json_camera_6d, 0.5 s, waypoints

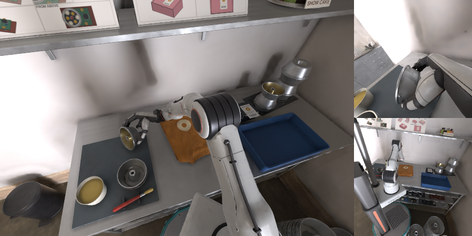R -257 97 820, -56 82 6, -71 -52 47, 110, tips 21 1 177, 33 135 178, 9 129 178, -14 60 80, -31 60 72. Base. Head 26 50. Camera 1645, 0 -64 -77
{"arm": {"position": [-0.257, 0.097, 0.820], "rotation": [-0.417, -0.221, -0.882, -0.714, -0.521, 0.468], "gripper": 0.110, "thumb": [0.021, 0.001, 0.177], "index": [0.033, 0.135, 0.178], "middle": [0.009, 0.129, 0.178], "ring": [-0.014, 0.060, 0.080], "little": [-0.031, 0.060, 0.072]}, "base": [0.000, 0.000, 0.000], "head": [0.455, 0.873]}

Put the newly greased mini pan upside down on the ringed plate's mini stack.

{"arm": {"position": [-0.256, 0.083, 0.798], "rotation": [-0.374, -0.055, -0.926, -0.782, -0.518, 0.346], "gripper": 0.095, "thumb": [0.023, 0.035, 0.176], "index": [0.032, 0.118, 0.179], "middle": [0.009, 0.114, 0.176], "ring": [-0.015, 0.061, 0.079], "little": [-0.030, 0.059, 0.072]}, "base": [0.000, 0.000, 0.000], "head": [0.455, 0.873]}
